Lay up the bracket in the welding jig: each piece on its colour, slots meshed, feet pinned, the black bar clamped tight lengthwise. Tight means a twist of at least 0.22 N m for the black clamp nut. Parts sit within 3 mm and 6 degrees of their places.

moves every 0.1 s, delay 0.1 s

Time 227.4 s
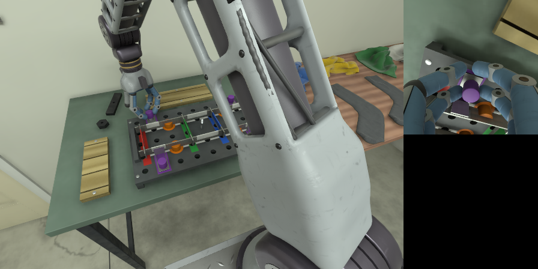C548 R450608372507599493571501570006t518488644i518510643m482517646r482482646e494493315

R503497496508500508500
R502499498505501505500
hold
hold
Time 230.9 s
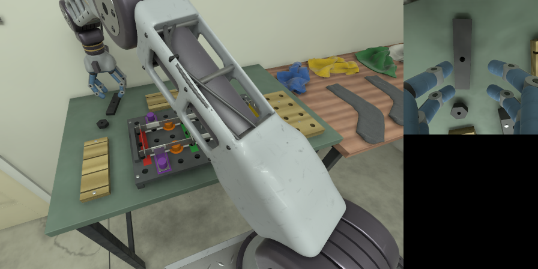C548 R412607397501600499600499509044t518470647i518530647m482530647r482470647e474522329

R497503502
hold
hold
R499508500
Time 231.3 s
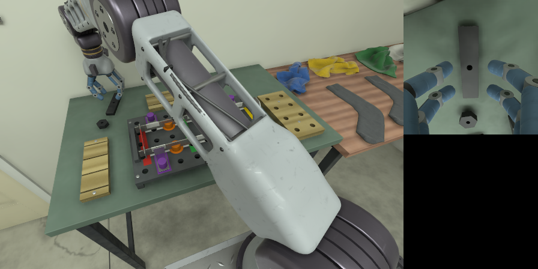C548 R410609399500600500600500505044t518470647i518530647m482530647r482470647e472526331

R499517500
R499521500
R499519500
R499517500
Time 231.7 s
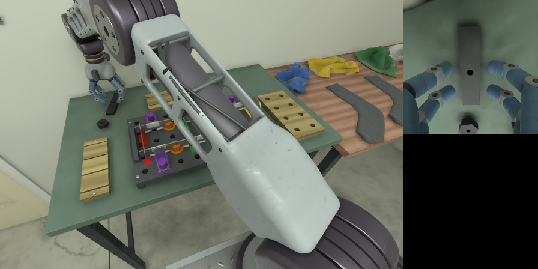C548 R410615399500600500600500505044t518470647i518530647m482530647r482470647e472528332

R500513500
R500507500
hold
hold
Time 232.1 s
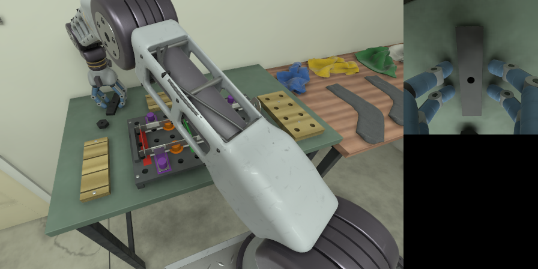C548 R409619399500600500600500505044t518470647i518530647m482530647r482470647e471530332

Rt500503500i500496500m500496500r500504500
Rt500507500i500493500m500493500r500507500
Rt500510500i500490500m500489500r500510500
Rt500503499i500495499m500495499r500505499
Rt500513495i500480493m500480493r500520493
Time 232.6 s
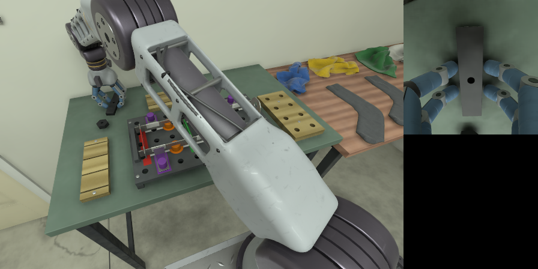C548 R409619399500600500600500505029t518478647i518523647m482523646r482477647e471530332

Rt500525489i500465483m500465483r500535483
Rt500532484i500456474m500457475r500543475
hold
Ri500458475
hold
R501498500
R501490500
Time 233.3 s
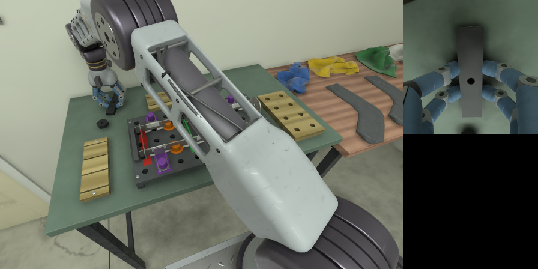C548 R409620399500600500600500505023t518481645i518520645m482520645r482481645e471530332

R501478500
R501468499
R513467494500492500500
R533471484500479500500
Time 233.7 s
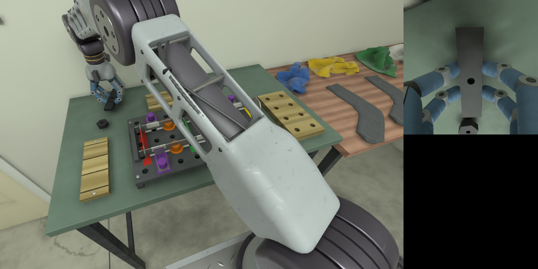C548 R410613398500600500600500505023t518481645i518520645m482520645r482481645e472527331

R549477477500470500500
R555484474500467500500
R556488474500466500500
R556488473499465499500
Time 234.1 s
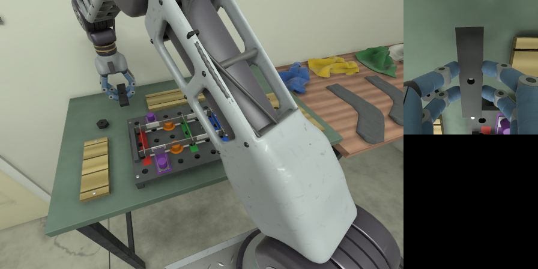C548 R428603390500600500591500542023t518481645i518520645m482520645r482481645e484505323

R557489473499465499500
R557490473500465500500
R557489473500465500500
R556489473500465499500
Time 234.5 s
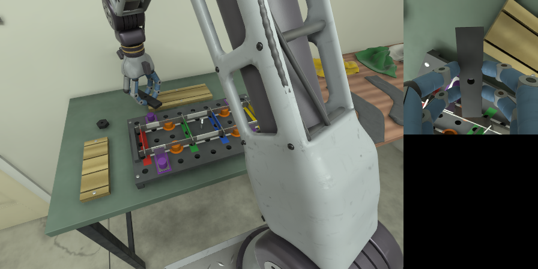C548 R452599378499600500558500582023t518481645i518520645m482520645r482481645e500489312

R556489473500466499500
R556489474500466499500
R556491474500466499500
R554493475499466499500
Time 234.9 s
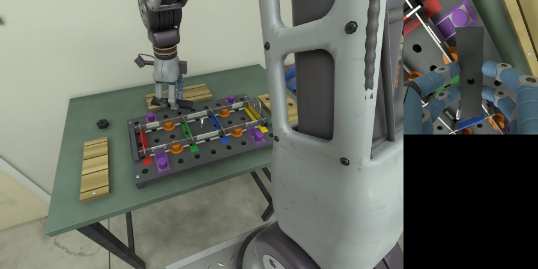C548 R476595367500600500511500599023t518481645i518520645m482520645r482481645e514478299

R545499479499471499500
R531507485500480499500
R518509492500489499500
R507504497
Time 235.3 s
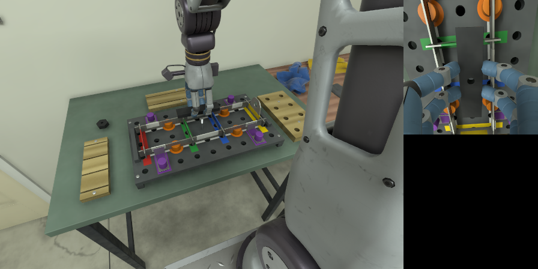C548 R495595358500600500470500595023t518481645i518520645m482520645r482481645e524473290

hold
R499499500500500500500
hold
hold
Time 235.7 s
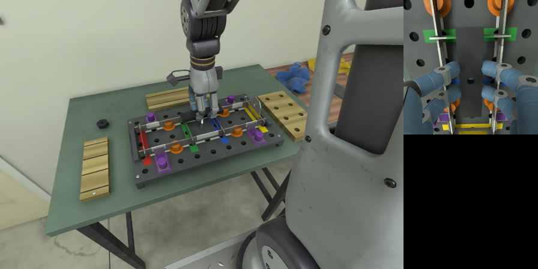C548 R497596357500600500466500594023t518481645i518520645m482520645r482481645e524473290

R500502501
R500505500
R500507500
R500506500
R500505500
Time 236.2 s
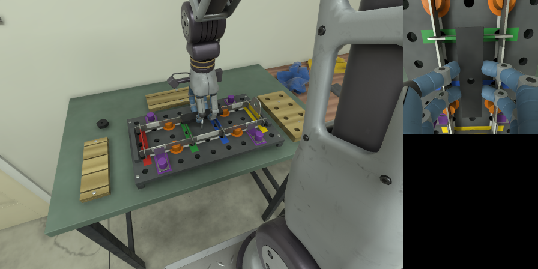C548 R497598357500600500466500594023t518481645i518520645m482520645r482481645e523474291

R500505500
R500506500
R501508500
R501508500
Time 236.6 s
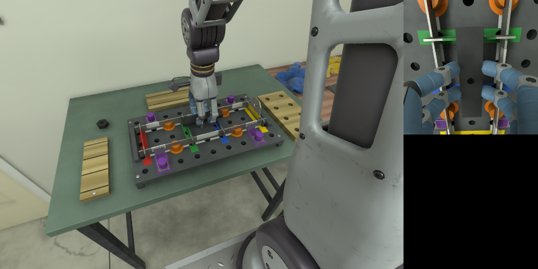C548 R497601357500600500466500594023t518481645i518520645m482520645r482481645e523474293

R500507500
R499504500
hold
R500499500
